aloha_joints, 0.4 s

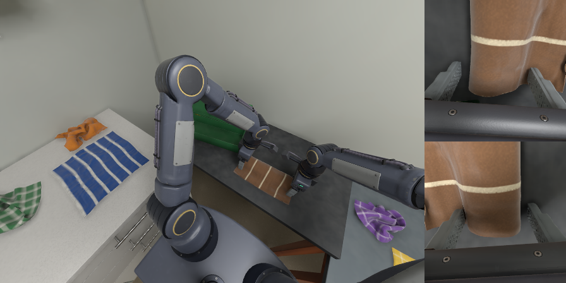R joints -11 39 12 105 -34 51 -46, 431 -81 13, -1 0 -100, 100 2 -1, 80. L joints -5 33 9 109 -34 49 -50, 426 137 13, -1 0 -100, -100 -2 1, 85. Torso joints 522. Base. Camera 33 44 629, 50 36 -79, 58 -81 0
[-0.093, 0.584, 0.165, 1.901, -0.589, 0.854, -0.875, 0.78, -0.187, 0.673, 0.210, 1.829, -0.595, 0.889, -0.796, 0.73, 0.522, 0.000, 0.000, 0.000]

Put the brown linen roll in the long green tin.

[-0.093, 0.578, 0.164, 1.916, -0.591, 0.836, -0.870, 0.31, -0.191, 0.669, 0.208, 1.841, -0.600, 0.875, -0.786, 0.31, 0.521, 0.000, 0.000, 0.000]
